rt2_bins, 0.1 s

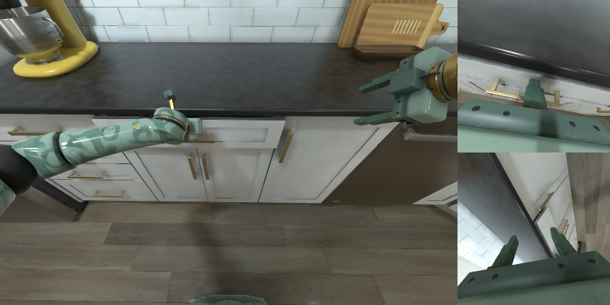R 522 -304 277, 61 23 -76, -79 21 -57, 66. L 653 137 101, 76 -1 -65, 0 -100 1, 0. Base. Head 0 50. Camera 193 0 505, 64 0 -77, 0 -100 0

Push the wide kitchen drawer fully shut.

0 128 128 128 128 128 128 101 132 128 128 128 128 128 255 128 128 128 128 128
